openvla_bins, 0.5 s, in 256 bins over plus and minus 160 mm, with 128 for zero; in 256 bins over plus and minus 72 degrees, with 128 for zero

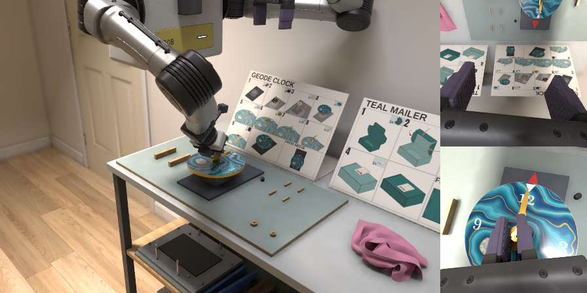R -11 8 1290, 28 36 89, 91 18 -36, 12. L 140 -336 1133, -3 93 37, -56 -33 76, 94. Base. Camera 670, 1 -91 -42

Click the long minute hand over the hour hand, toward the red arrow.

128 127 128 128 128 128 65 128 128 128 128 128 128 255 128 128 128
